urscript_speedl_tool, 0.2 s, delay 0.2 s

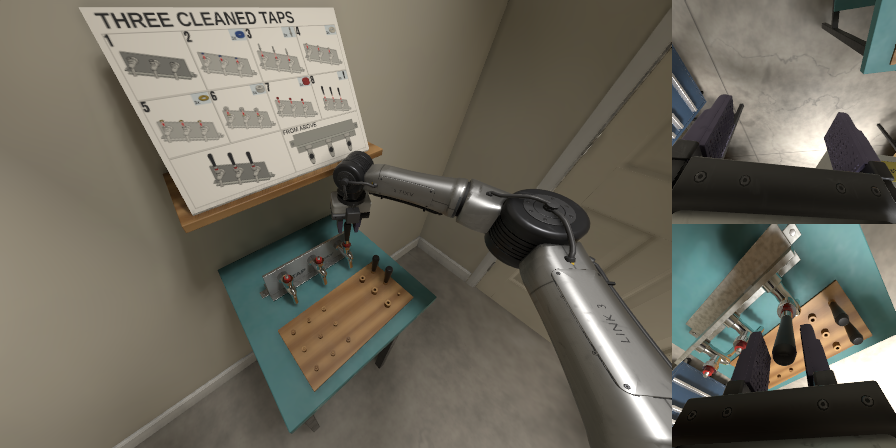R 32 434 445, -4 100 6, 99 4 13, 34. L -398 250 -10, 0 100 0, 95 0 32, 94. Base. Head -19 44. Camera 1425, 0 69 72, 100 0 0

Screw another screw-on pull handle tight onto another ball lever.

speedl(in_tool([-0.055, 0.011, -0.076, -0.02, -0.01, -0.14]), a=5) # right
rq_move(164) # right
speedl(in_tool([0.000, 0.000, 0.000, 0.00, 0.00, 0.00]), a=5) # left
rq_move(0) # left
set_base([0.000, 0.000, 0.00])
set_head([0.00, 0.00])
